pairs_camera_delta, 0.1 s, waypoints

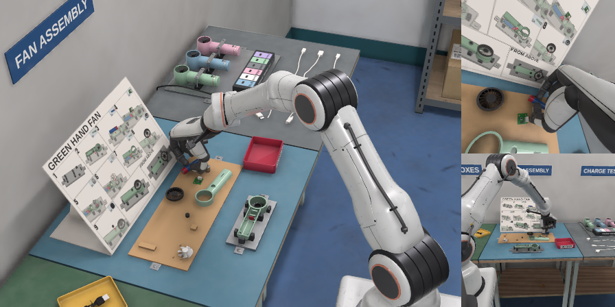R -114 40 1836, 3 77 64, -72 -43 55, 1, tips 24 49 155, 26 81 157, 9 62 94, -14 57 85, -30 57 76. Base. Camera 2018, -2 -77 -64

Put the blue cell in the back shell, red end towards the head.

position x=+9 y=-17 z=-27 rotation rx=-0.1 ry=-0.5 rz=-0.4 grip=-1 thumb thumb_x=+1 thumb_y=+8 thumb_z=-4 index index_x=+1 index_y=-8 index_z=-4 middle middle_x=+0 middle_y=+2 middle_z=-5 ring ring_x=+0 ring_y=+2 ring_z=-4 little little_x=+0 little_y=+1 little_z=-3 | base forward=+0 left=+0 turn_left=+0.0
